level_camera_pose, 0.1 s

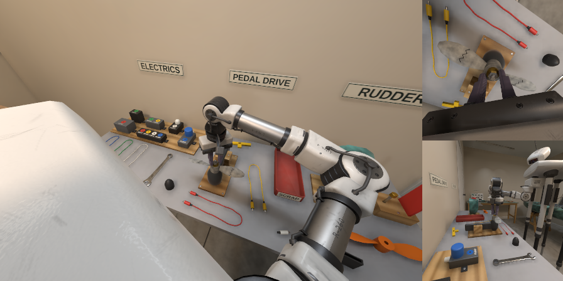R 17 449 410, 1 100 0, -94 0 -34, 26. Base. Camera 601, 0 64 77, 100 0 0
R504612353501600500406500466026 B500500500

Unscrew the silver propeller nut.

R504612353500600499400500510026
